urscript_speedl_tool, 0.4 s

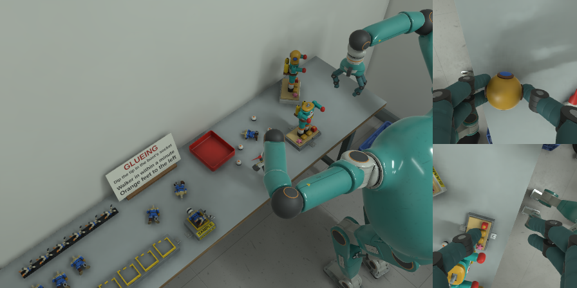R 464 1235 1197, 1 100 1, 87 -1 -49, 58, tips 0 -38 146, 12 37 146, -12 37 147. L 162 1427 923, 1 100 1, -49 0 87, 36, tips 0 28 145, 12 -25 147, -12 -26 147. Base. Camera 1475, -3 80 60, 100 3 0

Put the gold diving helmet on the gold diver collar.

speedl(in_tool([0.000, 0.000, 0.000, 0.00, 0.00, 0.00]), a=5) # right
rq_move(137) # right
set_thumb([0.000, 0.000, 0.000]) # right
set_index([0.000, 0.000, 0.000]) # right
set_middle([0.000, 0.000, 0.000]) # right
speedl(in_tool([-0.001, -0.001, -0.068, 0.00, 0.00, 0.00]), a=5) # left
rq_move(212) # left
set_thumb([0.000, -0.006, -0.002]) # left
set_index([0.000, 0.004, -0.002]) # left
set_middle([0.000, 0.004, -0.002]) # left
set_base([0.000, 0.000, 0.000])
